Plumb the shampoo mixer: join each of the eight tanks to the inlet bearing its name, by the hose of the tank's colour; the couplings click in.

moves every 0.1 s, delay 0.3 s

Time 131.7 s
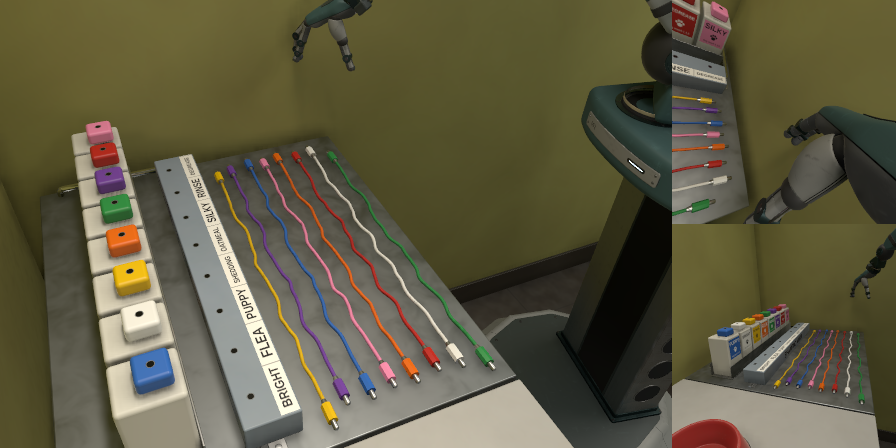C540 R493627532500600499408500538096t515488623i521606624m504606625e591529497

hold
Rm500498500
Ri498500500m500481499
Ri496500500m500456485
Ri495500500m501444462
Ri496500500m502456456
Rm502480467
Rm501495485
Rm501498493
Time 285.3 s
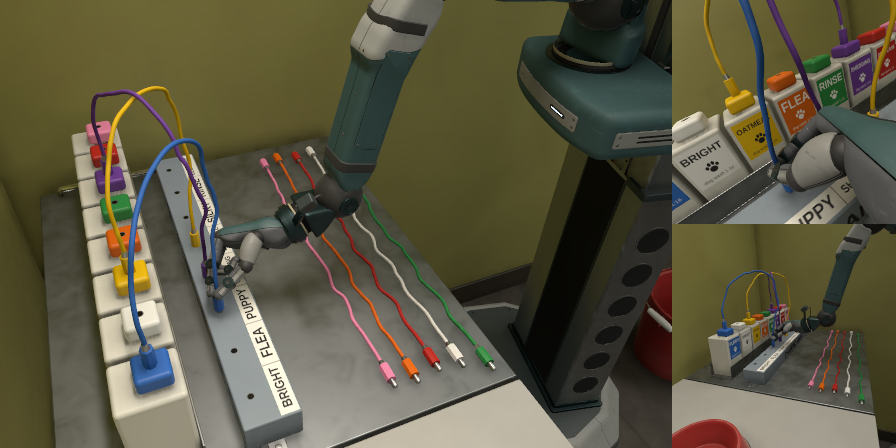C540 R456659401465546419408500540000t516541624i517552625m507544565e532556448

R500513501
R501516501
R501519502
R501521501
R501520501
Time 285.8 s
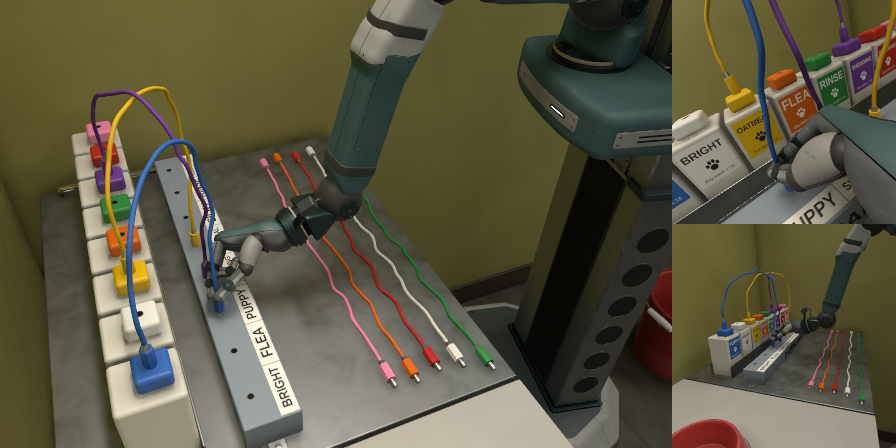C540 R456660400465545418408500539000t517541624i517552625m507545563e531558448

R503521502i504479489
R503524503
R503526502
R504525502
R504519502t494522490
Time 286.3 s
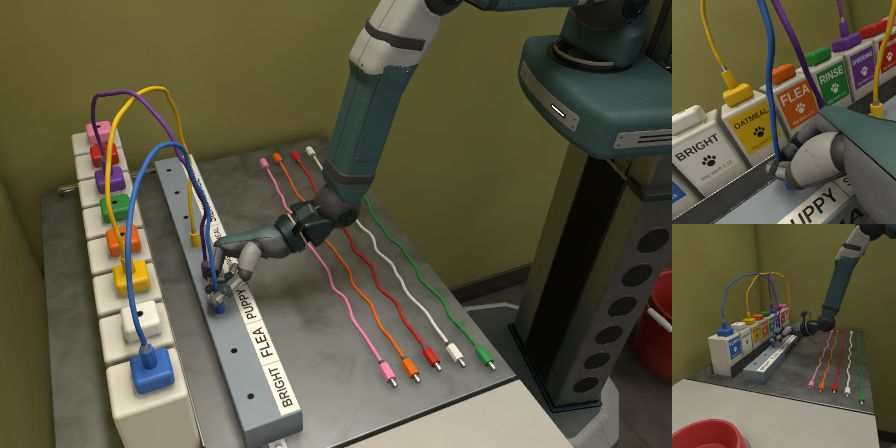C540 R456663400464545418408499539000t521543623i518549624m507545563e531561447

Ri504479489
R506515504
R507515505501500498500
R508515506
R507515508
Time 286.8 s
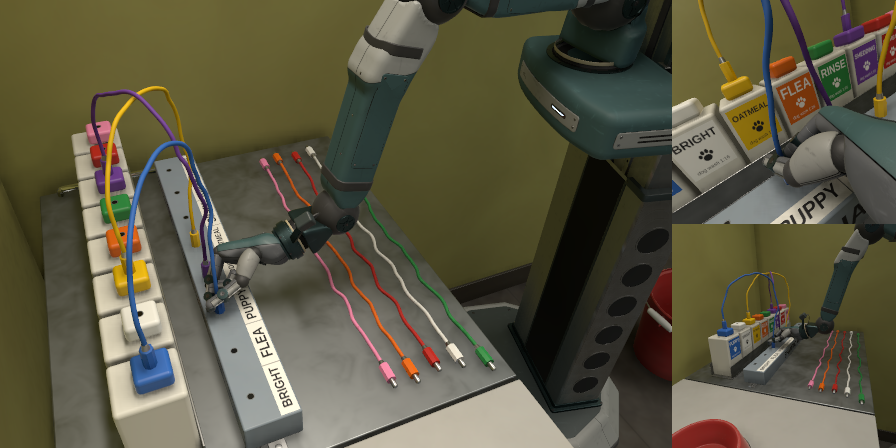C540 R455665399465545418408499539000t528547622i517550624m507545563e530564447

R506515508500501497500
R506515508
R505515508
R503515507
R503515506
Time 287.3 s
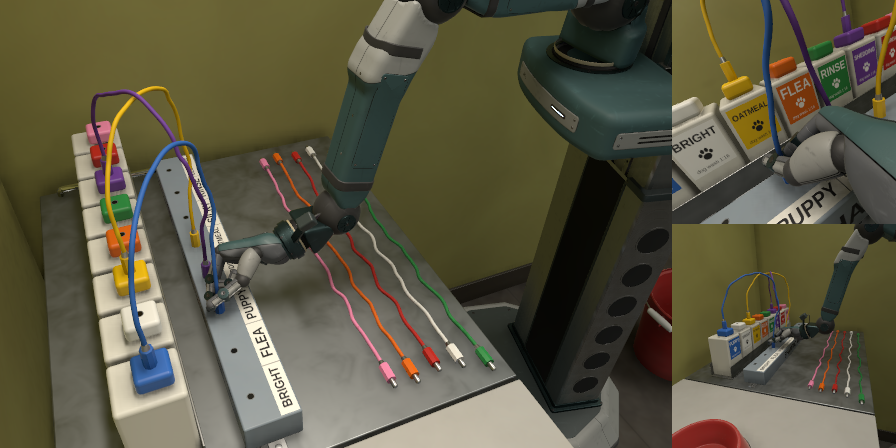C540 R455665399465546418408498539000t529547622i518551624m507545563e530563447

R505515506
R506507505
R506492505
R505483506
R505484505
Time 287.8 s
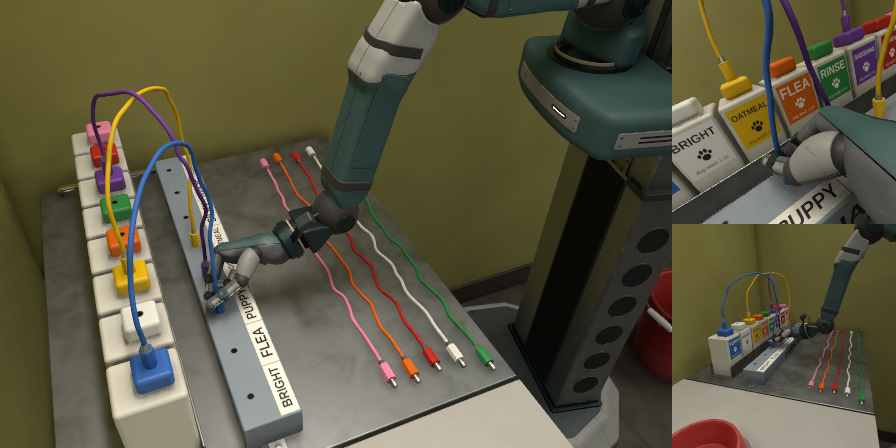C540 R455665399464546418408498539000t529546622i518550624m507545563e530564447

hold
hold
hold
R503496503
hold
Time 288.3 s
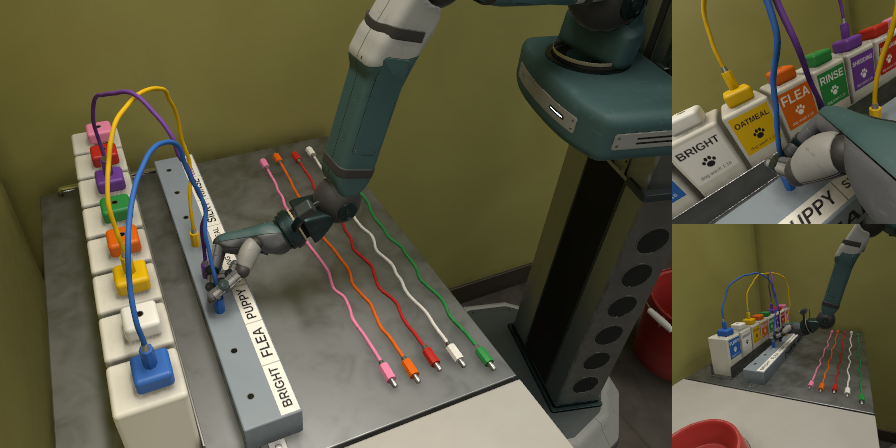C540 R456662400465547419408500539000t526547622i517550624m507545563e531558448

hold
R502495503t495518491
Rt494513494i503484492m500500501
R502494503t491498499i500499498m500498504
R502493505t490483502i499514501m500497507
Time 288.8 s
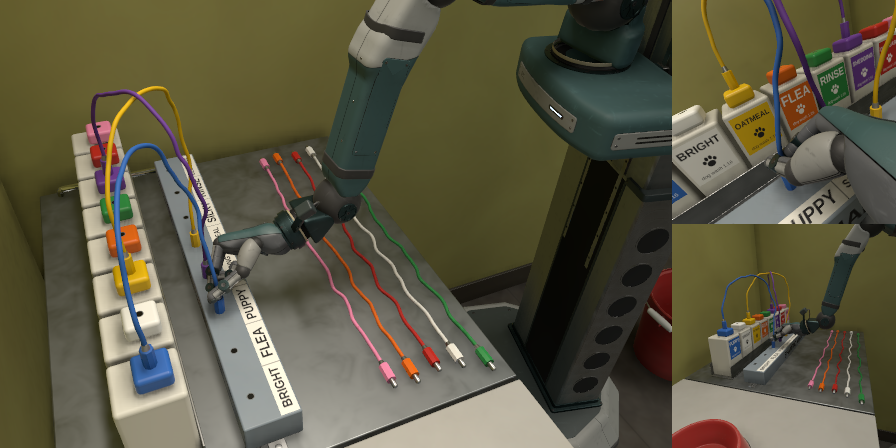C540 R456662400466547419408500539000t526548622i517550624m507545563e531558448

R505492510t489479502i498517501m500499506
R508494517501502500500t490478502i498518501m500500504
R510494525503502500500t496488501i499509501m500500502
R512493533505502500500t500497500i500502500m500500502
R513492540510502500500t501501500m500500502
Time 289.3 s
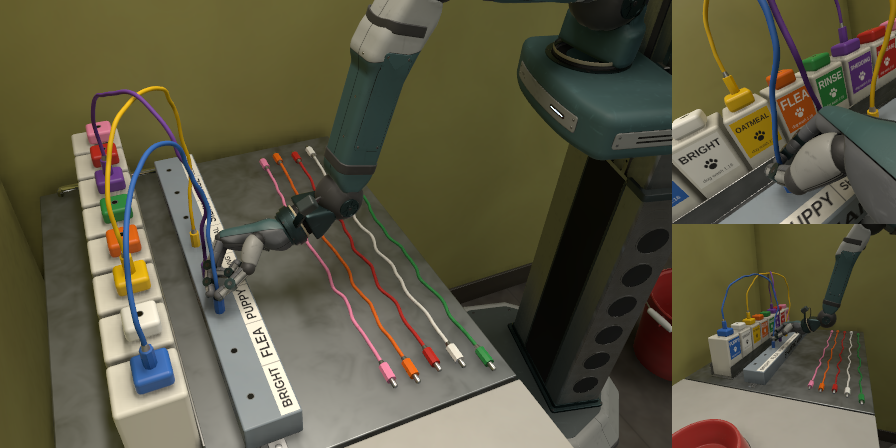C540 R457659402465547419408500540000t518536624i516560625m507542569e531556448

R512492545516500500500m500500502
R509493543519499500500m500500502
R507494540520497499500
R507495538520497498500m500501501
R506494538519496498500m499501501
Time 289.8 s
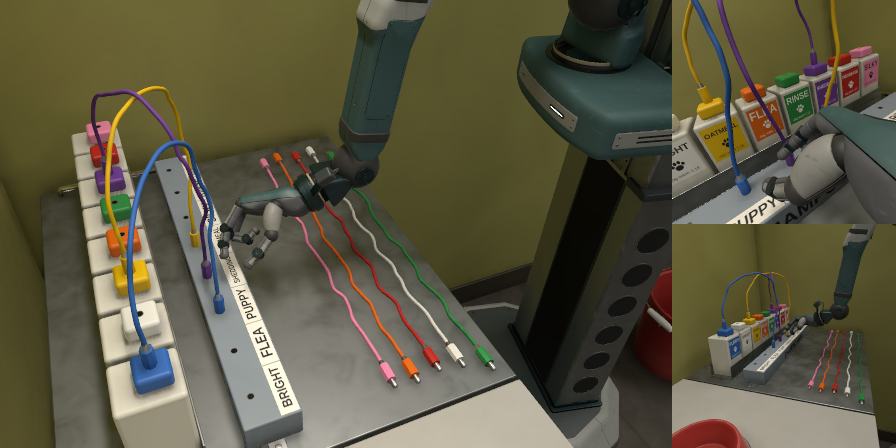C540 R463656420463558427409494542015t515526624i515568625m507543572e532546456

R506495539519496497500
R506495539519495497500
R507495540519495496500
R506495540519495495500
R505496540519494495500
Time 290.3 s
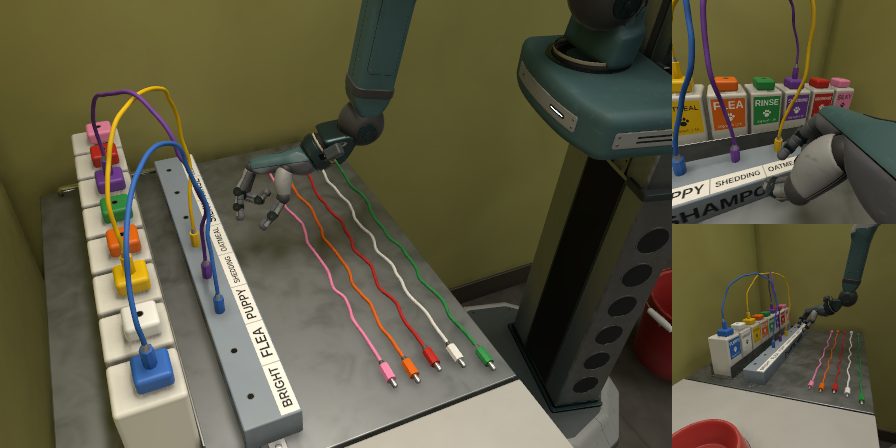C540 R466654440468580449407483533015t515526624i515568625m506543574e534534466

R504497540518493494500
R502499539517493494500
R499501539517492493500
R496503538517491493500
R494504538516491492500
